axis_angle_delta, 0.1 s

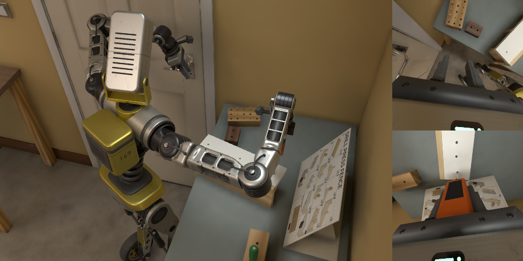R 370 -400 299, 0 1 -100, 87 49 0, 42. L 406 126 315, 29 -31 -91, -71 -71 1, 36. Base. Camera -481 -976 1445, 44 53 -73, 73 -68 -5

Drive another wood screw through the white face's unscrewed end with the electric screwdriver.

right position: 0.0 0.0 -0.7; gripper: 3.2
left position: 0.0 0.0 0.0
base: 0.0 0.0 0.0
